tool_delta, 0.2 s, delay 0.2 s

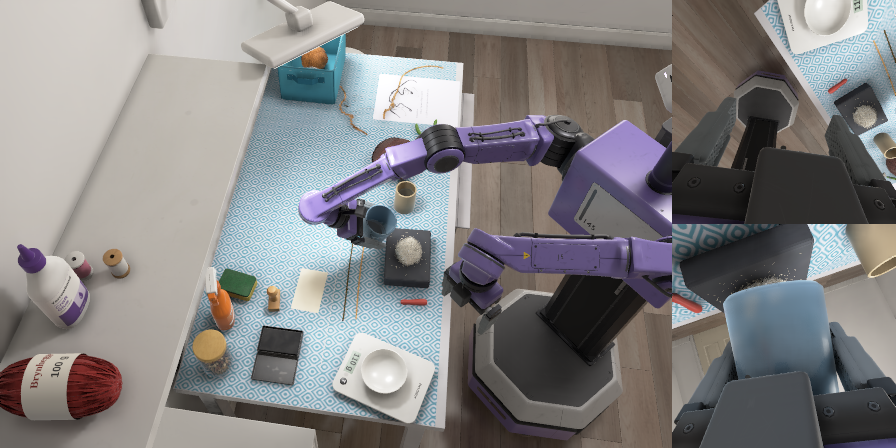R 91 1336 882, 79 61 10, 3 -20 98, 86. L 241 1101 537, 0 100 0, -59 0 80, 94. Camera 1488, -1 83 56, 100 2 0

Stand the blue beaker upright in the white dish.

R474403487533489514490 L500500500
